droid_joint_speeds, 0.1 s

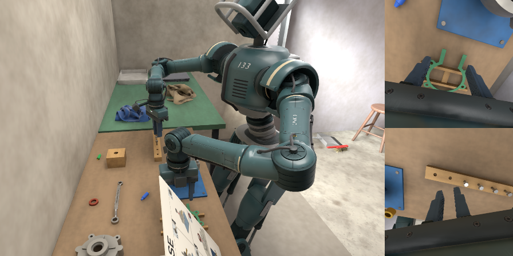R joints 76 44 -86 118 -101 90 59, 383 -147 106, 0 0 -100, 25 -97 0, 20. L joints 68 52 -83 111 -106 85 -41, 415 215 59, 0 -1 -100, -99 16 -1, 68. Torso joints 418. Base. Camera 606 782 598, -34 -83 -44, -93 37 2

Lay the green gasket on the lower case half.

[-0.16, 0.26, -0.09, 0.01, -0.18, -0.19, -0.35, 0.82, -0.01, -0.02, -0.03, 0.01, -0.04, 0.03, -0.01, 0.38, 0.000, 0.000, 0.000, 0.00]
